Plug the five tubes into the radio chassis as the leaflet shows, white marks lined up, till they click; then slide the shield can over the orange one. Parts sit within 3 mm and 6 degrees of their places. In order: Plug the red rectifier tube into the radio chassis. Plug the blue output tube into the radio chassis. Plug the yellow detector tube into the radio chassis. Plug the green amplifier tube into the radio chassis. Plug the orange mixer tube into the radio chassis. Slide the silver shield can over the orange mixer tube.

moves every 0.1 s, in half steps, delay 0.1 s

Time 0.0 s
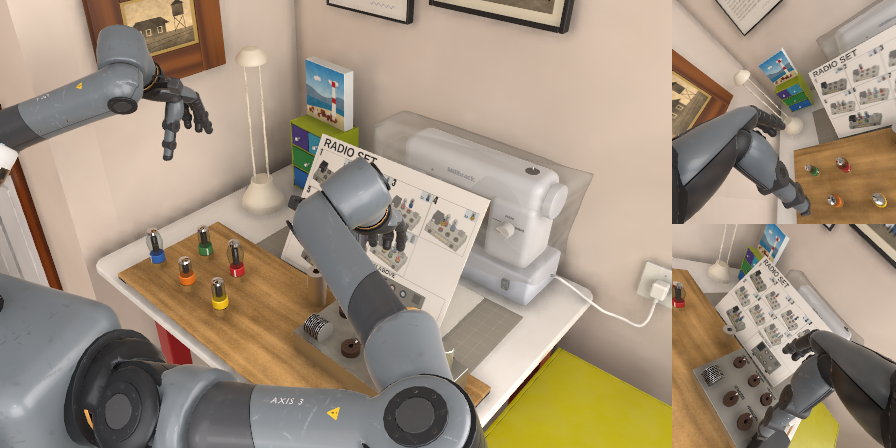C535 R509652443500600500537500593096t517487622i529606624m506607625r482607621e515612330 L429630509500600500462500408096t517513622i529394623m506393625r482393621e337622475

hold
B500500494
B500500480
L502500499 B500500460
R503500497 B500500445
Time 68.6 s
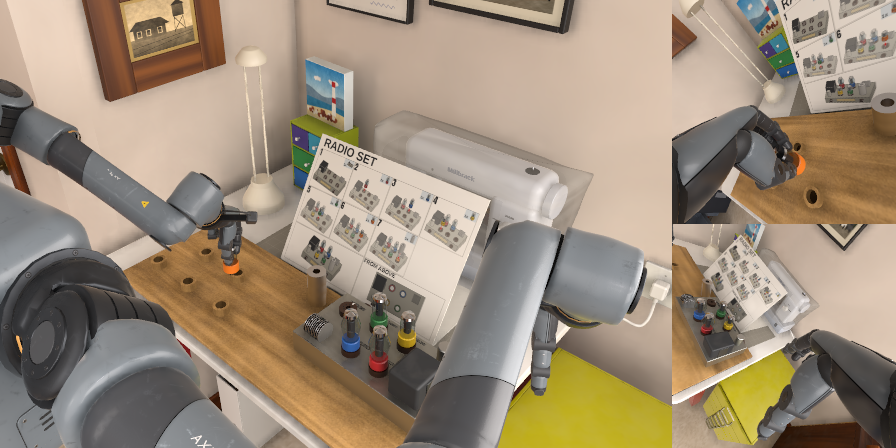C535 R557637382500600500530500595096t517487622i529606623m506607625r482607621e496597289 L448684492500600500487500401017t516473623i525439625m506438624r486457556e361603484

L596486460500566500500e540492498
L596486460499566498500e544490497
L596488460499566498500e550490494
L596488460497566499500e551492492
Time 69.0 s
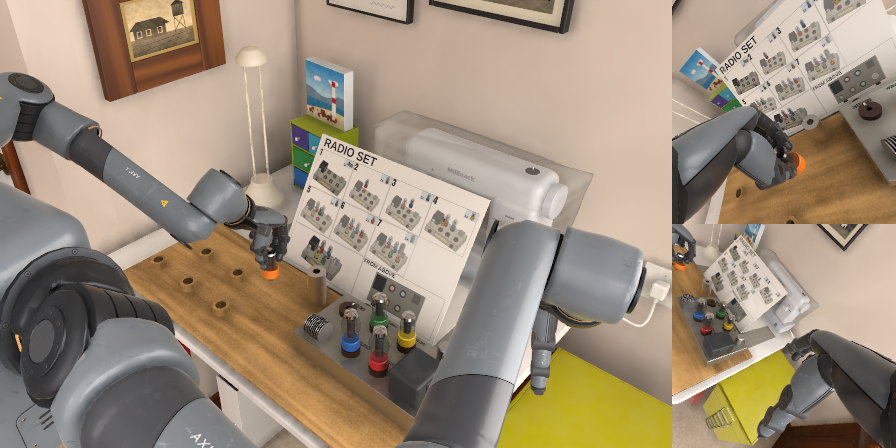C535 R557637382500600500530500595096t517487622i529606623m506607625r482607621e496597289 L469682483499600501441500419017t516473623i525439625m506438624r486457556e371601484

L598490459497568499500e560488488
L596492460499566498500e567486483
L587494464499560498500e565486479
L576494468499550498500e562484476
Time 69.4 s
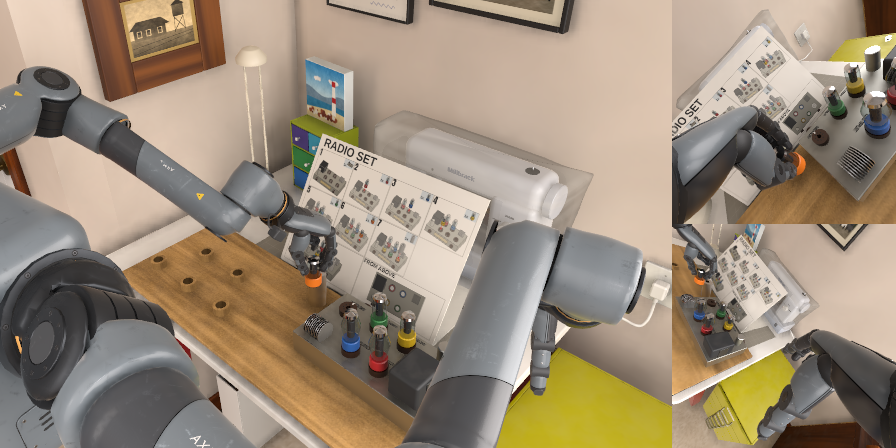C535 R557637382500600500530500595096t517487622i529606623m506607625r482607621e496598289 L490680474499600501409499458017t516473623i525439625m506438624r486457556e384598481

L555498477499536498500e552488478
L537502485499524498500e536492483
L519506494499514498500
L504510500
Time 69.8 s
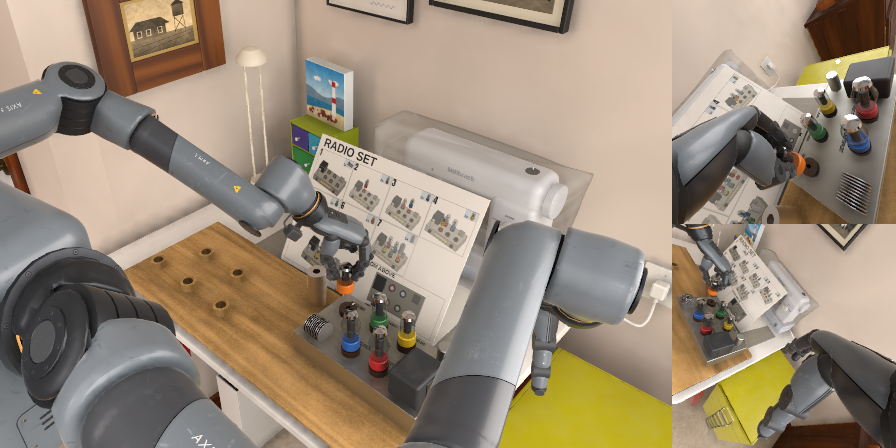C535 R557637382500600500530500595096t517487622i529606623m506607625r482607621e496597289 L502680468499600501401499487017t516473623i525439625m506438624r486457556e396595476

L499508503
L500508500
L500506500
hold
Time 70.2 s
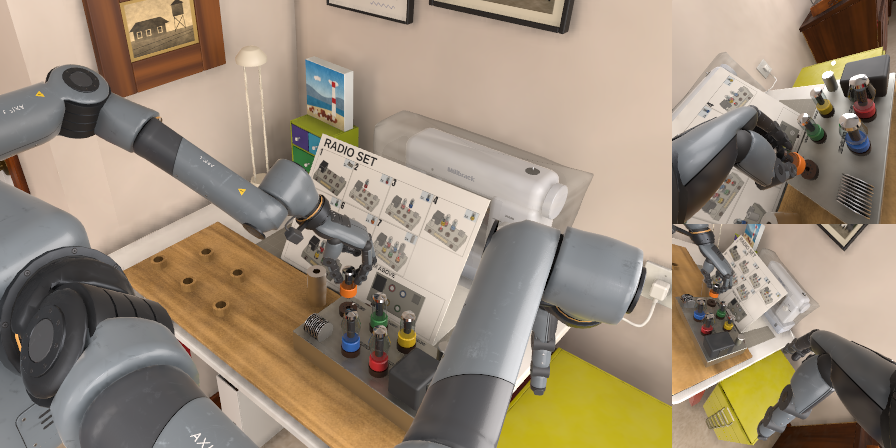C535 R557637382500600500530500595096t517487622i529606623m506607625r482607621e496597289 L503682468500600501401500489017t516473623i525439625m506438624r486457556e397596476

hold
L499500498
hold
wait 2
L497508499497496499500
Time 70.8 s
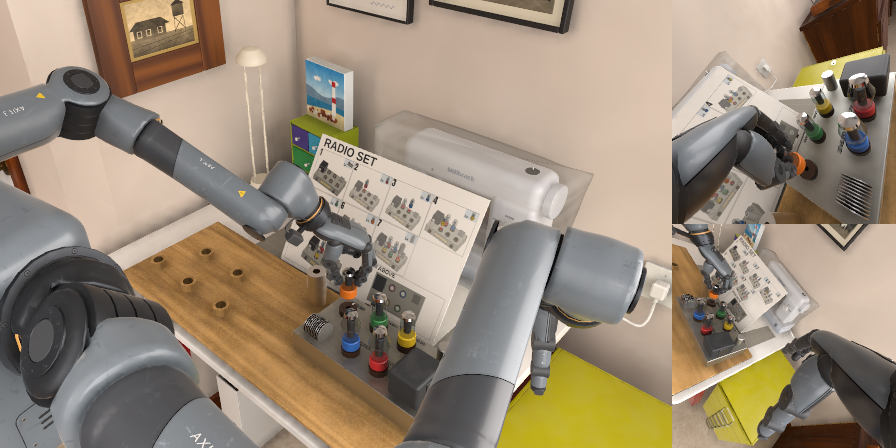C535 R557637382500600500530500595096t517487622i529606623m506607625r482607621e496597289 L503682468500600501401500489017t516473623i525439625m506438624r486457556e397597476

L497516499495492498500
L498520501497494497500
L498520501
L500516500i498519493
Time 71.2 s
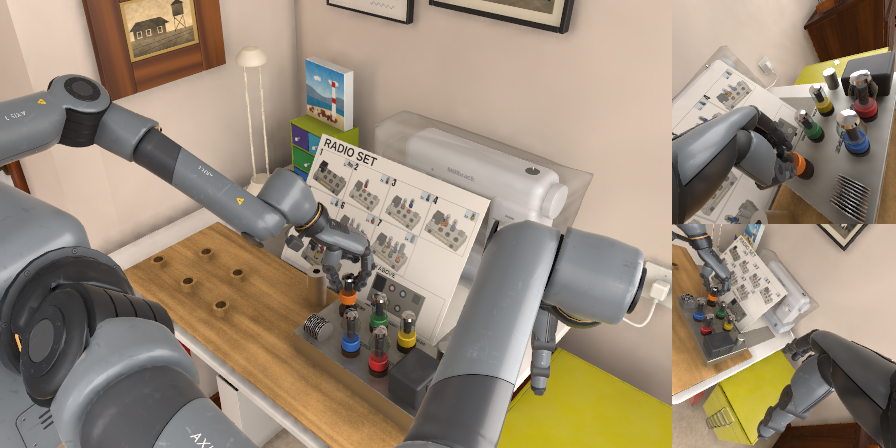C535 R557637382500600500530500595096t517487622i529606623m506607625r482607621e496597289 L503686468501600498401501485017t516473623i525439625m506438624r486457556e396600476

L500514500
L500512500
L500510500
L500506500
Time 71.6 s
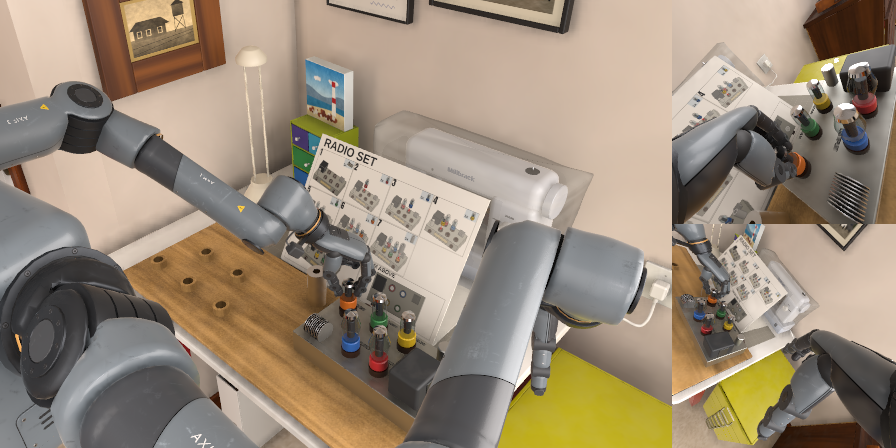C535 R557637382500600500530500595096t517487622i529606623m506607625r482607621e496597289 L503689468501600498401501485017t516473623i525439625m506438624r486457556e396603475

L498502501
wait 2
L500500500
L500504500
L500510500
